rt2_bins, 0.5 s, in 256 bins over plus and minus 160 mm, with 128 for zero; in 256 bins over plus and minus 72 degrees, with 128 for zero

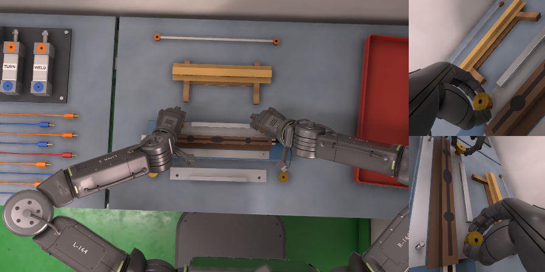R 452 -40 68, -1 -2 -100, 60 80 -2, 19, tips 14 24 104, 20 54 104, 6 58 105, -8 35 48, -18 35 43. L 455 190 68, -1 0 -100, -98 21 1, 22, tips 13 -23 104, 20 -58 106, 5 -56 105, -9 -35 48, -18 -34 44. Base. Camera 301 108 1240, 11 1 -99, 3 -100 0

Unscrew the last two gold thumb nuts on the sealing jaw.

0 128 128 128 128 128 216 245 128 132 125 128 125 127 128 126 126 128 128 128 128 129 128 128 127 127 128 130 194 238 129 112 120 127 135 125 128 136 124 128 127 127 128 127 127 128 128 128
